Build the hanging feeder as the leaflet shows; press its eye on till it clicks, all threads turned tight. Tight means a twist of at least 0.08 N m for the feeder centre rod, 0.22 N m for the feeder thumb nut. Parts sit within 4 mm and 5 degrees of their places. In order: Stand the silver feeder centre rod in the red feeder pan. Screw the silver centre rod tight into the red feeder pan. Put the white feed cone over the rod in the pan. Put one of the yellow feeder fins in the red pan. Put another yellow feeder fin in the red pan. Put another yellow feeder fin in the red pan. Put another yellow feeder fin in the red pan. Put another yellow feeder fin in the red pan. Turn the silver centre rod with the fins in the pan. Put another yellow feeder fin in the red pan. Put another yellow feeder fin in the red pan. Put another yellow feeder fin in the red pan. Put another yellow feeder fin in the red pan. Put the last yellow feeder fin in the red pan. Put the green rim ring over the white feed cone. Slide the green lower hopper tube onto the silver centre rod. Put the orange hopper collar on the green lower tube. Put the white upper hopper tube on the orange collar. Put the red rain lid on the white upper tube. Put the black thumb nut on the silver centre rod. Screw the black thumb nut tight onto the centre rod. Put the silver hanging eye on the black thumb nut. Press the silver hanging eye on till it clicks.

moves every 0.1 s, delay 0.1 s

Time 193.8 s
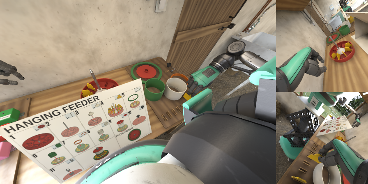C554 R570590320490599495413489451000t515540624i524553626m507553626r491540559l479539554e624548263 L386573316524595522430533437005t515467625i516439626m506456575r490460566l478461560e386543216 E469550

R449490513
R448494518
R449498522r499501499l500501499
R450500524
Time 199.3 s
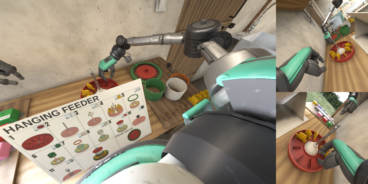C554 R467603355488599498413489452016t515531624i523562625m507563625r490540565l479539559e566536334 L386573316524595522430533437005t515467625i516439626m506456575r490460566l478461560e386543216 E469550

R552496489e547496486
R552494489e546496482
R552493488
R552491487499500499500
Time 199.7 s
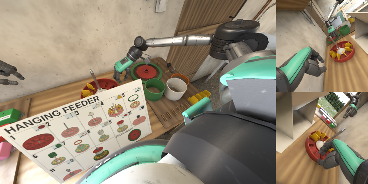C554 R489602350488599498413489452016t515531624i523562625m507563625r490540566l479539559e587534326 L386574316524595522430533437005t515467625i516439626m506456575r490460566l478461560e386543216 E469550

R551488488
R549486488
R549486487498499499500
R550486487
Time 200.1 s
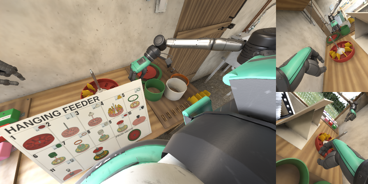C554 R511596344488599497413489452016t515531624i523562625m507563625r490540566l479539559e605535313 L386574316524595522430533437005t515467625i516439626m506456575r490460566l478461560e386543216 E469550

R550488487499500499500
R551492487e526506460
R552495488e523507459
R552499489e519508460
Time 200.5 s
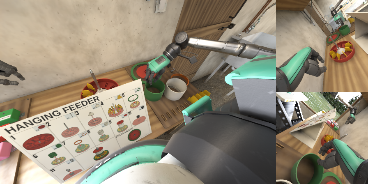C554 R533592338488599497413488452016t515531624i523562625m507563625r490540566l479539559e617536295 L386574316524595522430533437005t515467625i516439626m506456575r490460566l478461560e386543216 E469550

R552503489
R553507489
R553508490498500499500
R552510491
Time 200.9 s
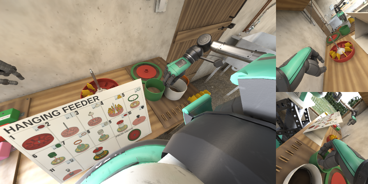C554 R555593334488599496413488452016t515531624i523562625m507563625r490540566l479539559e623538279 L386573316524595522430533437005t515467625i516439626m506456575r490460566l478461560e386543216 E469550

R552512491
R552515491e503504478
R550516492
R546516493
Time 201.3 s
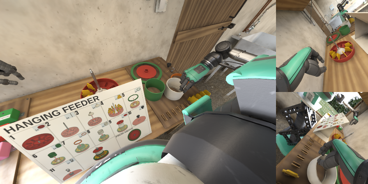C554 R577599330488599495413487453016t515531624i523562625m507563625r490540566l479539559e625539269 L386573316524595522430533437005t515467625i516439626m506456575r490460566l478461560e386543216 E469550

R540516493
R528514495
R517511497
R508506499
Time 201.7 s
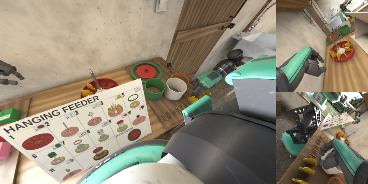C554 R591606327488599495413487453016t515531624i523562625m507563625r490540566l479539559e625539266 L386573316524595522430533437005t515467625i516439626m506456575r490460566l478461560e386543216 E469550

R502502499499500499500
hold
R500500500
hold
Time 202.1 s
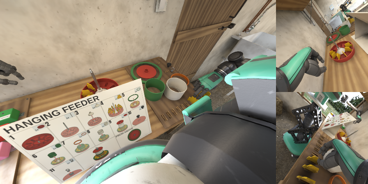C554 R593607327489599494413487453016t515531624i523562625m507563625r490540566l479539559e625539267 L386573315524595522430533437005t515467625i516439626m506456575r490460566l478461560e386543216 E469550

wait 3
R500505500500499500500
R500511501
R500513501
R500511500
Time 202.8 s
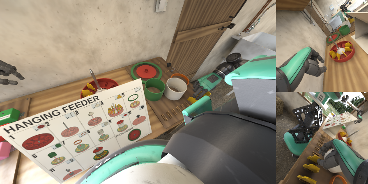C554 R593610327489599494413487452016t515531624i523562625m507563625r490540566l479539559e625539268 L386573316524595522430533437005t515467625i516439626m506456575r490460566l478461560e386543216 E469550

R500506500
R500502500
hold
hold
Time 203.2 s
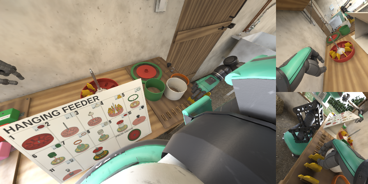C554 R593612327489599494413487452016t515531624i523562625m507563625r490540566l479539559e625539269 L386573316524595522430533437005t515467625i516439626m506456575r490460566l478461560e386543216 E469550

R500500500t500505500i500495500m500495500
R500501500
Rt500505500i500495500m499495500
R500501500t500505500i500495500m499495500
R500501500t500504500i500495500m500495500
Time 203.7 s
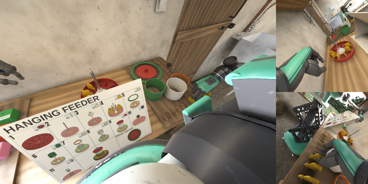C554 R593613327489599494413487452006t515536624i524557626m506557625r490540566l479539559e625539269 L386573315524595522430533437005t515467625i516439626m506456575r490460566l478461560e386543216 E469550

R500501500t500505500i500494500m500495500
R500502500t500504499i500498499m500498499
R500500500t501512495i499495497m500496497r500500498l500500498
R500489500501501499500t502520491i497491495m499493495r500500497l501500497
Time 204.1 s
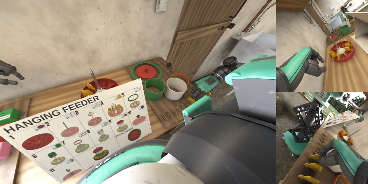C554 R593613327489599494413487452001t515538625i524554626m506554626r490540566l479539559e625539269 L386573316524595522430533437005t515467625i516439626m506456575r490460566l478461560e386543216 E469550

R499476500500502500500t503521491i497490496m499491495
R494462500500504500500r500500497l501501497e501498487
R488453500500506500500t503519492i498489495r500500497e500499486
R478453501500505500500l500500498e500498493
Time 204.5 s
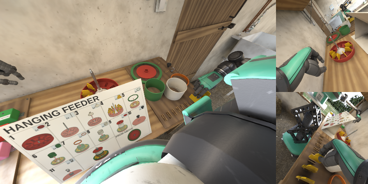C554 R591601328489599495411488456000t515540624i523554625m506554625r490540562l479540556e625539264 L386574316524595522430533437005t515467625i516439626m506456575r490460566l478461560e386543216 E469550

R467460503r500500497l500500498
R457469506
R451479508i498490496r500501497l500501498
R448488510500499501500 L500500500
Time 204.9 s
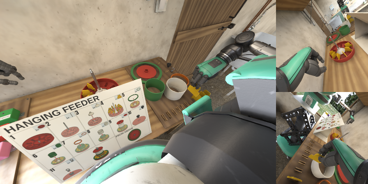C554 R576585329490599496410489458000t515540624i524553625m506554625r491540559l479540553e625537268 L386573316524595522430533437005t515467625i516439626m506456575r490460566l478461560e386543216 E469550

R447494511500498501500
R446500513i497490496r499501499l500501499
R446503514
R447506515
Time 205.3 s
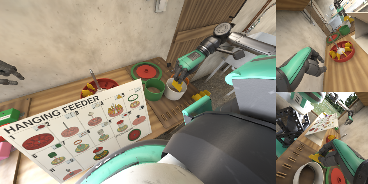C554 R553583334490599495410489457000t515540624i524554625m506554625r490542557l478541552e622536284 L386573316524595522430533437005t515467625i516439626m506456575r490460566l478461560e386543216 E469550

R448507516501501501500r500501499
R448508516501502501500
R448508515501503500500
R448509516500504500500
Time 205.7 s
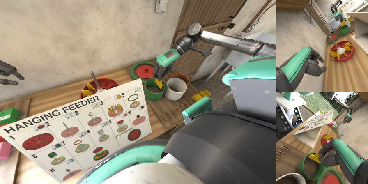C554 R530585341490599495410489458000t515540624i524554625m506554625r490542556l478542551e613534302 L386573315524595522430533437005t515467625i516439626m506456575r490460566l478461560e386543216 E469550

R448508516501505501500
R448507516501506501500
R448507516501506501500e468496533
R447506516501507501500
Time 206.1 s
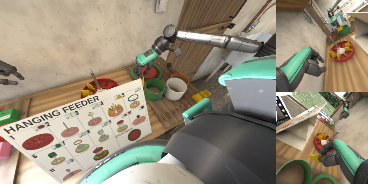C554 R507589347490599495407489465000t515540624i524554625m506554625r490542556l478542551e600534317 L386573315524595522430533437005t515467625i516439626m506456575r490460566l478461560e386543216 E469550

R447505516501508500500
R448505514501509500500
R447504514501511501500
R447505514501512501500
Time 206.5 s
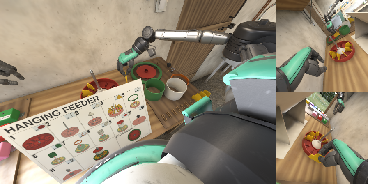C554 R484590353490599497403489477000t515540624i524554625m506554625r490542556l478542551e583533329 L386574315524595522430533437005t515467625i516439626m506456575r490460566l478461560e386543216 E469550

R448508514501513500500e456495517
R449512513501514500500
R452515512502514501500
R463521509501513501500
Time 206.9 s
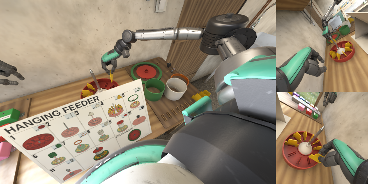C554 R461594359490599499401490496000t515540624i524554625m506554625r490542556l478542551e564532335 L386574316524595522430533437005t515467625i516439626m506456575r490460566l478461560e386543216 E469550

R475524507501512500500
R488521505501508500500
R496515503501504501500
R500508501
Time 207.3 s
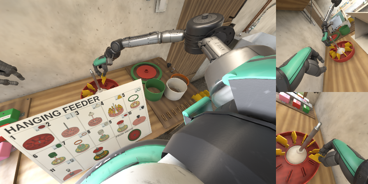C554 R451603361490599500401490510000t515540624i524554625m506554625r490542556l478542551e556534335 L386574316524595522430533437005t515467625i516439626m506456575r490460566l478461560e386543216 E469550

R501503501501501500500
R501500501
hold
hold
